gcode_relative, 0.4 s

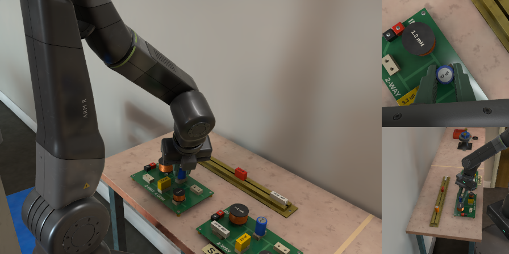R 345 -150 48, 40 18 -90, 42 -91 1, 20. Camera -365 -304 563, 86 16 -47, 21 -98 4

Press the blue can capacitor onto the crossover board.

G91 G1 X0.9 Y0.6 Z-8.6 A-0.3 B0.2 C0.0 S0.0
